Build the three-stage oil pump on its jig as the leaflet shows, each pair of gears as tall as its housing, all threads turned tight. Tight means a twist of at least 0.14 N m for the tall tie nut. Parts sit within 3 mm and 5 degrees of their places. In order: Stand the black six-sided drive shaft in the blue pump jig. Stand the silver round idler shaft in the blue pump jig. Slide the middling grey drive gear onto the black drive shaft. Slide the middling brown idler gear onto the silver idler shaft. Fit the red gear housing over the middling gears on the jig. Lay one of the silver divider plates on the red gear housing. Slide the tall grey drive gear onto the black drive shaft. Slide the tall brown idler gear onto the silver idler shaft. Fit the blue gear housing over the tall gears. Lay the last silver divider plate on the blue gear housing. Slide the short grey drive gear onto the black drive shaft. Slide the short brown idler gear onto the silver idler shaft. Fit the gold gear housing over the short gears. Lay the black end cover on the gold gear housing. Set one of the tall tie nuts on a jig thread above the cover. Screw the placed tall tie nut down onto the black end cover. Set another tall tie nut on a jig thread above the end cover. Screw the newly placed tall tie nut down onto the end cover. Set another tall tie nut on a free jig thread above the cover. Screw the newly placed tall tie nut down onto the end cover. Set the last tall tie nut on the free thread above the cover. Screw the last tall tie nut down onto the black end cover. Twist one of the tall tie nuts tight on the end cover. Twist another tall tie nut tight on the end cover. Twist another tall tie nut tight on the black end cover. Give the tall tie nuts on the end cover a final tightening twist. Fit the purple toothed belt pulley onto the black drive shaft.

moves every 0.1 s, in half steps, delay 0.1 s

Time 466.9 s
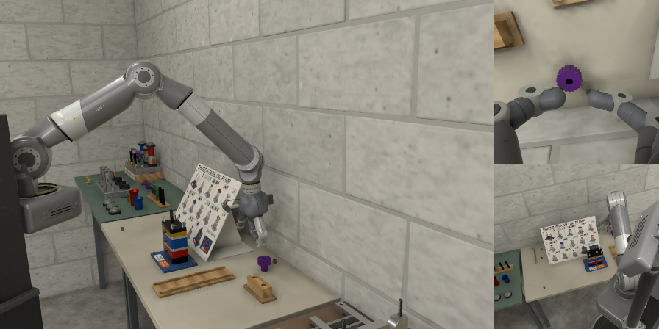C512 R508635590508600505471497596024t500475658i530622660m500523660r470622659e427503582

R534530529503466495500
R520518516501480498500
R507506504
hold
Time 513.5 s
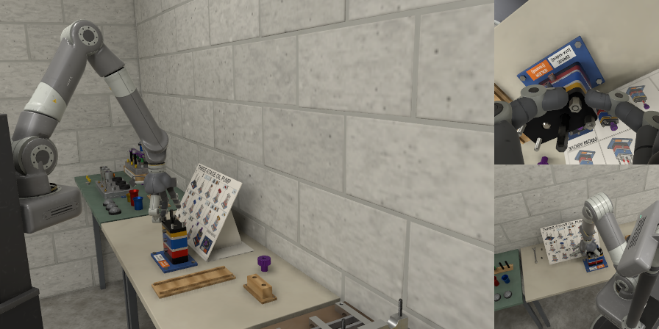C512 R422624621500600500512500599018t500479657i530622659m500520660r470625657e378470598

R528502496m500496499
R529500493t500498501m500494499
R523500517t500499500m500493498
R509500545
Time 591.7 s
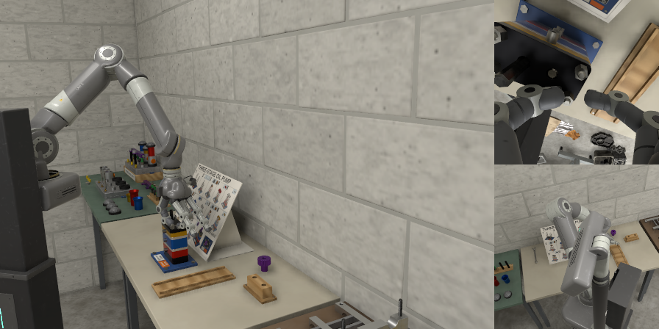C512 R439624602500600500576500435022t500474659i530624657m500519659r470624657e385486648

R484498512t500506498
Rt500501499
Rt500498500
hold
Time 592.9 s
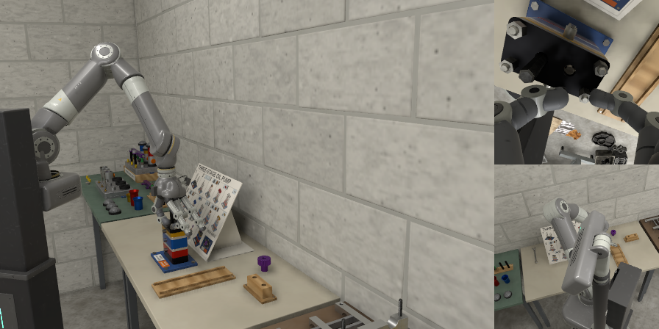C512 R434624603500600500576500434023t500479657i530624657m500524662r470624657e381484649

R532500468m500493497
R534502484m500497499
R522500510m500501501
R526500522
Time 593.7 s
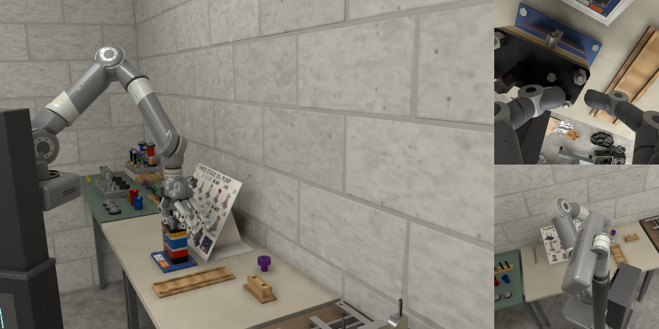C512 R440624603500600500576500435020t500476659i530624657m500519660r470624657e385487649

R482500492t500502499
R492500492t500498500
Rt500497501
hold
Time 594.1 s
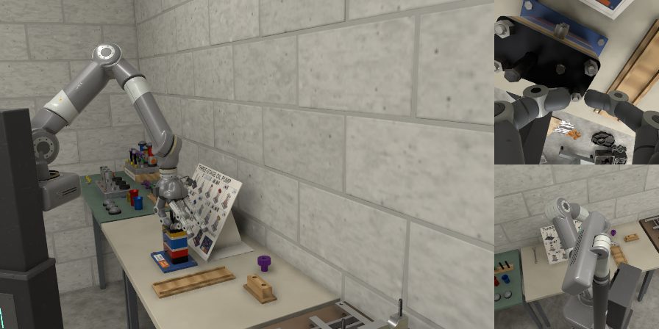C512 R436624602500600500575500434016t500480657i530624657m500519660r470624657e383485648

R500500500
R500500500500498500500t500499500m500502500
R500502500500488500500t500499500
R500502500500476500500m500501500
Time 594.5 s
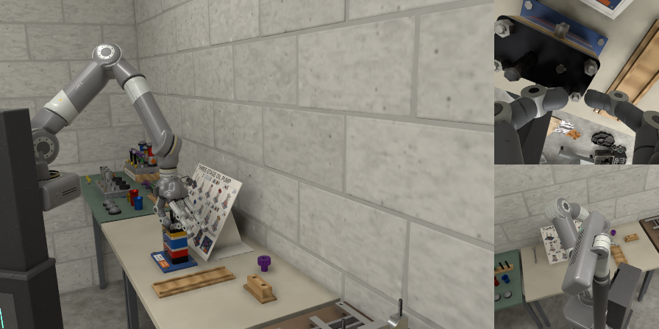C512 R436624602500600500576500435018t500478658i530624657m500519660r470624657e383485648

R500500500500470500500
R500500500500470500500
R500502500500470500500
R500500500500468500500
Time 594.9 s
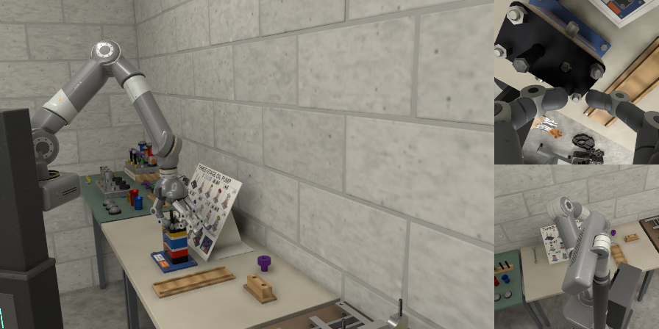C512 R436624602500600500588500452020t500478657i530624657m500521660r470624657e383483644

R500500500500470500500
R500502500500474500500
R500502500500484500500
hold
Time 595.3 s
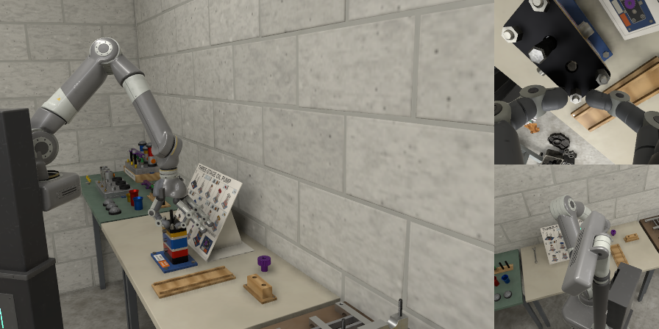C512 R436625602500600500596500473020t500478657i530624657m500521660r470624657e384481641

Re500502506
Rt500504500m500496500
Rt500505500m500495500
Rm500495500
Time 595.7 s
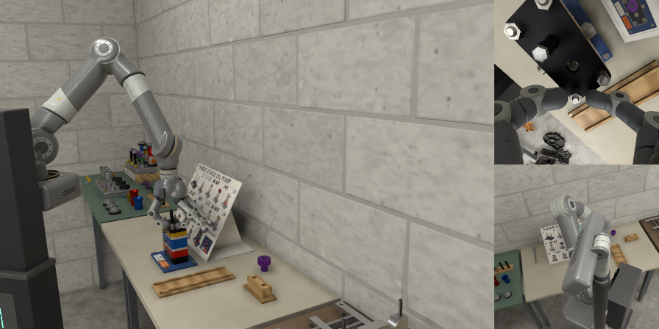C512 R436625602500600500597500476019t500478657i530624657m500520660r470624657e384481641

Rt500500501m500495500
Rt500498500m500495500
Rt500501499m500497498
Rt500507496i500495504m500490494r500496503
Rt500513493i500493506m500483489r500494505
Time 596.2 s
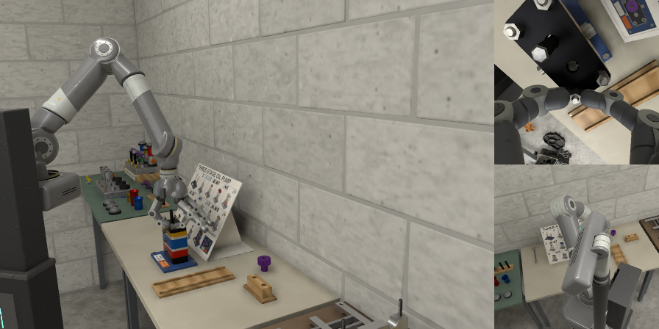C512 R436625602500600500597500476011t500480658i530624657m500514660r470624657e384481641

R500498500500502500500t500513492i500492506m500481487r500492506
R502498498500516500500t500514493i500492506m500480488r500492506
R502498498500530500500t500513493i500492506r500492506
R502498498500536500500i500492505m500480488r500492505
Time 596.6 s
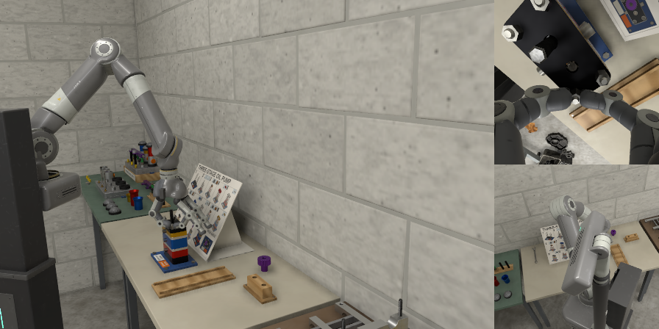C512 R436625602500600500596500470007t500483657i530615664m500513659r470616663e384482642

R502498498500538500500i500492505r500492505
R502498498500538500500i500492505r500492505
R502498498500538500500i500492505r500494504
R502498498500538500500i500492505r500494504
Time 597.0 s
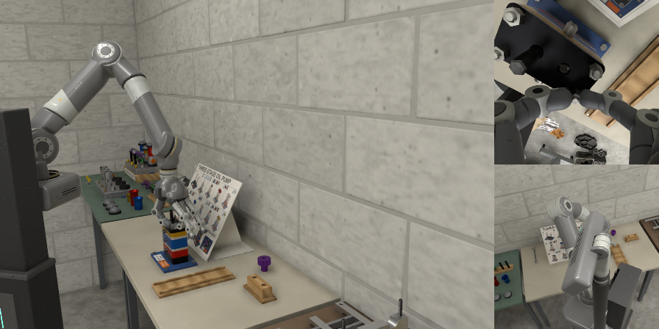C512 R436625602500600500585500448007t500483657i530607670m500513659r470608669e384484646

R502498498500534500500i500494503r500493504
R500498498500520500500r500493504
R502498498500506500500i500498501r500493503
Ri500497501r500496502
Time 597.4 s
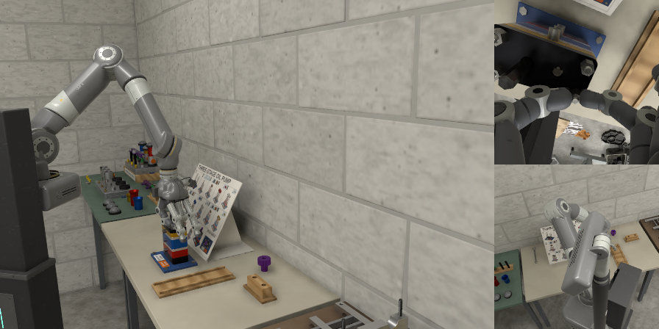C512 R436625602500600500568500427007t500483657i530598675m500513659r470599674e384486649

hold
Rt500510495i500499500m500484491
Rt500503498i500502499m500494497
Rt500499500m500501500r500501500
Rt500498500m500502500
Rt500497500m500503500
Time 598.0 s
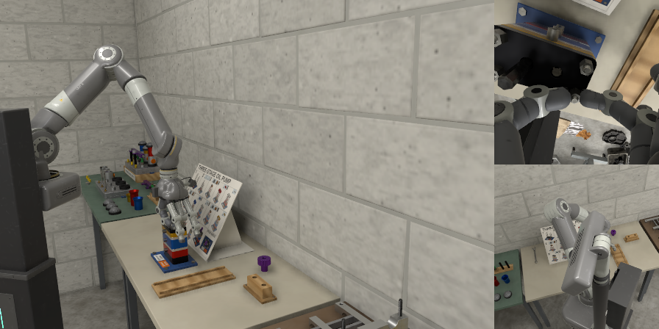C512 R436625602500600500568500427010t500481658i530596676m500514660r470596676e384486649

Rt500496500m500504500
Rt500494501i500513493m500507500r500514492
Rt500495500i500520489r500521487
Rt500499500i500519488r500520487
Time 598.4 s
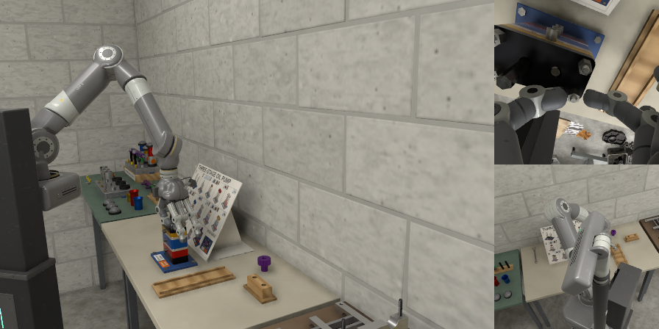C512 R437624602500600500568500427020t500476658i530604672m500519660r470603672e384486649

Ri500514489r500515489
Ri500509492r500509493
Rt500501500i500507494r500506495
hold
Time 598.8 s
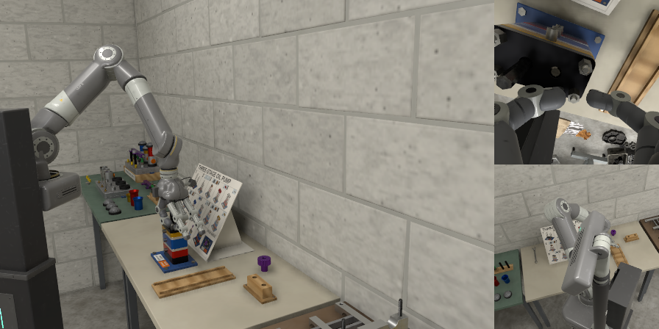C512 R436624602500600500568500427023t500476658i530621659m500521660r470622659e384486649

hold
R498500500500486500500t500501499m500498499
R498500500500472500500t500503499i500495505m500495498r500495504
R500500500500466500500t500501500i500500501m500499500r500501500e500492488
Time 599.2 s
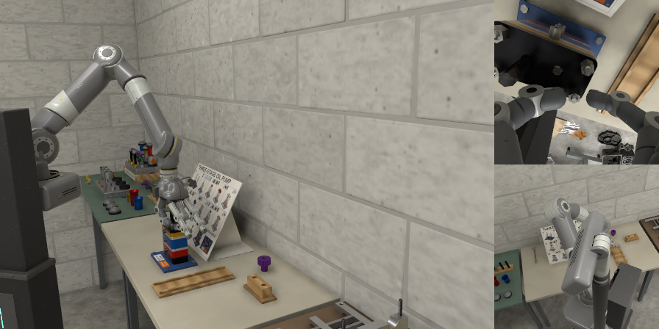C512 R436624602500600500573500432021t500476657i530624657m500521660r470624658e384486648

R500500500500466500500t500502500i500496503m500497499r500497502
R500500502500466500500t500500501i500502498m500502501r500503497
R500500502500466500500
R500500500500466500500
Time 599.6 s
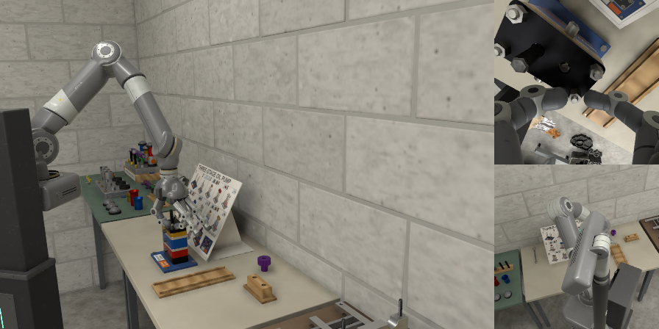C512 R436625602500600500589500454018t500478658i530622659m500519659r470622658e384483645

R500500500500466500500
R498498500500464500500
R498500500500464500500
R500500500500468500500
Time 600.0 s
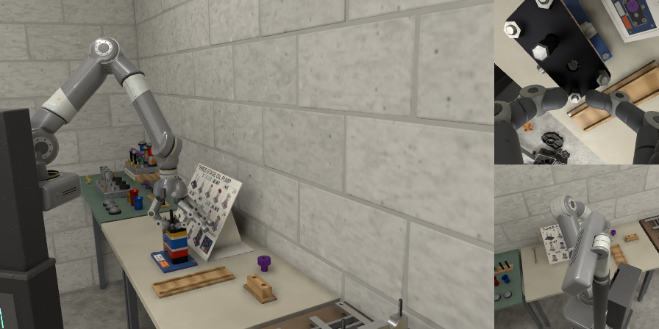C512 R436624602500600500598500480020t500477658i530624657m500520660r470624657e384481641

R500500500500470500500
R500500500500482500500
hold
hold
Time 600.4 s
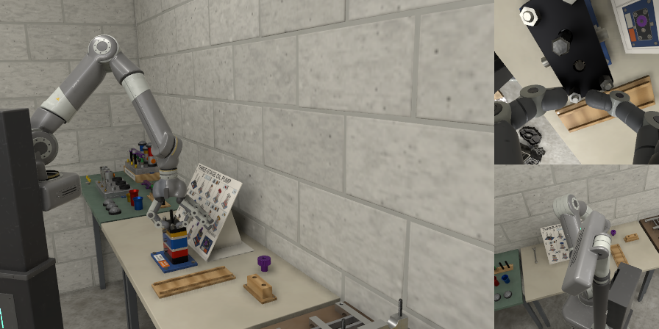C512 R436625602500600500600500498020t500477658i530624657m500520660r470624657e384479637

Rt500505500m500496500
hold
Rt500505500m500495500
Rt500499500m500495501
Rm500495500
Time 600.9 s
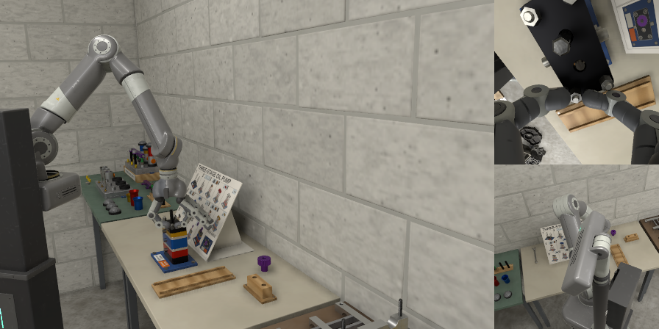C512 R436625602500600500600500498012t500481658i530624657m500516660r470624657e384479637

Rt500502498m500497498r500500501
Rt500508495i500495504m500490493r500497503
Rt500511494i500493506m500487491r500493506
R500498500500502500500t500507497i500492506m500492496r500493506
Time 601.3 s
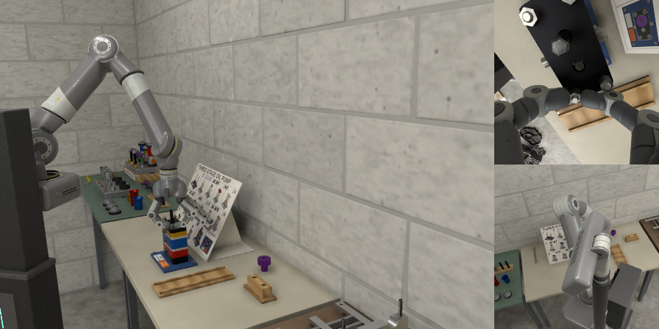C512 R436625602500600500600500498009t500481657i530622659m500513659r470623658e384479637

R502498500500514500500i500492506r500492506
R502498500500528500500i500492506r500492506
R502498500500534500500t500507497i500492505m500490495r500492506
R502498500500534500500t500508496i500492505m500488494r500492505
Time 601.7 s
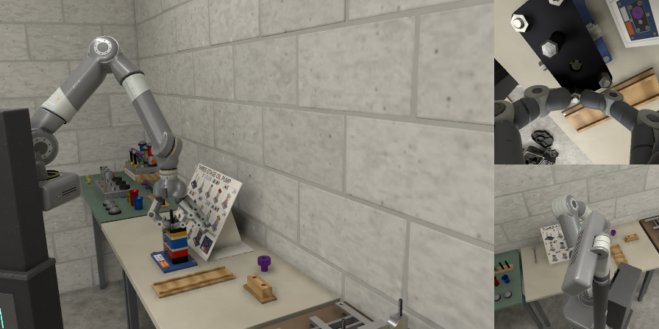C512 R436625602500600500599500483008t500482657i530612667m500513659r470613666e384480639

R502498500500534500500t500510495i500492505m500486492r500492505e500514524
R502500500500534500500t500511494i500492505m500485491r500492505
R502500500500534500500t500512493i500492505m500483489r500492505
R502498500500536500500t500514493i500494503m500481488r500493504
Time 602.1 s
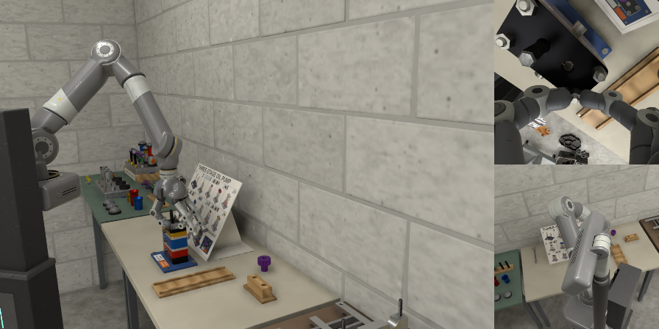C512 R436625602500600500591500458008t500482657i530602673m500513659r470604672e384483644

R502498500500534500500r500496502
R502498500500534500500i500498501
R502498498500534500500i500497501r500498500
R502498498500532500500
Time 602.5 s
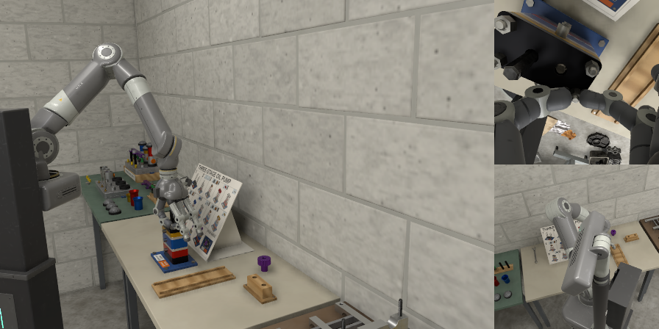C512 R436625602500600500576500435007t500482657i530597676m500513659r470598675e384485647

R502498498500520500500r500497501
hold
hold
R500500500 B500500500
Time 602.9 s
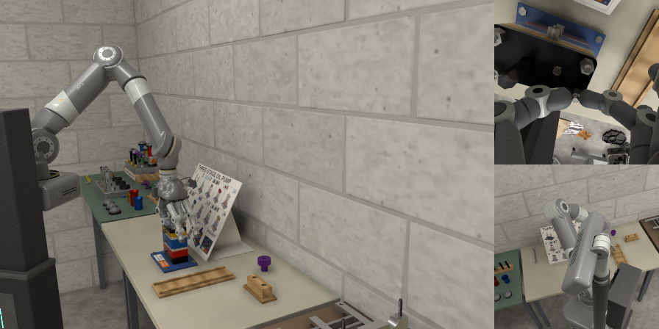C512 R436625602500600500568500427007t500482658i530594676m500513659r470595676e384486649

hold
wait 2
Rt500511494m500483490
Rt500505497m500492496
Rt500499500m500500501
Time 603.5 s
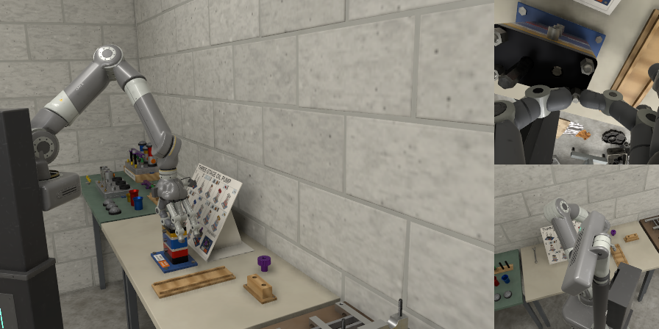C512 R436625602500600500568499427008t500482658i530594676m500513660r470595676e383486649

Rt500498500m500502500
Rt500497500m500503500
Rt500496500m500504499
Rt500494501i500513494m500506500r500512494
Rt500496500i500517491r500517491
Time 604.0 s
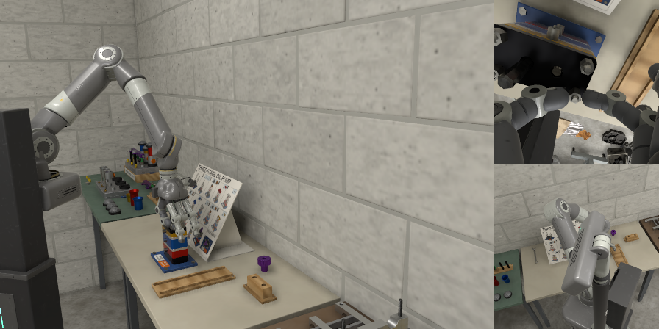C512 R436625602500600500568500427016t500478658i530595676m500517660r470595676e384486649

Rt500499500i500517490r500517490
Ri500514490r500516489
Ri500513490r500513490
Ri500510492r500510492
